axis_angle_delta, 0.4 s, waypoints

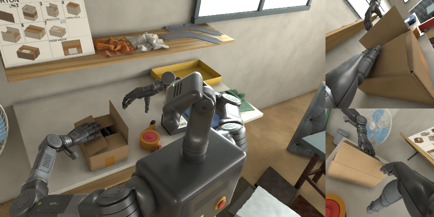R 554 -218 981, 14 27 -95, 44 85 30, 96, tips 15 -12 123, 21 106 124, 4 106 126, -13 107 121, -28 104 102. L 560 43 872, 14 -43 -89, -27 85 -45, 28, tips 57 -103 75, 27 -141 99, 5 -153 103, -17 -145 98, -40 -123 85. Base. Camera -310 439 1805, 57 -56 -60, -64 -76 10

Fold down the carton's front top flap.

right position: 0.0 0.3 -1.2; rotation: 0.44 -0.24 0.86 5.6; thumb: 0.0 0.1 0.0; index: 0.0 0.0 0.0; middle: 0.1 0.1 -0.1; little: 0.0 0.0 0.0
left position: -0.3 0.5 -1.4; rotation: 0.90 0.32 0.29 5.2; gripper: 2.5; thumb: 0.2 0.0 0.0; index: -0.1 0.4 0.4; middle: -0.1 0.2 0.2; ring: 0.0 0.1 0.1; little: 0.0 0.0 0.0
base: 0.0 0.0 0.0
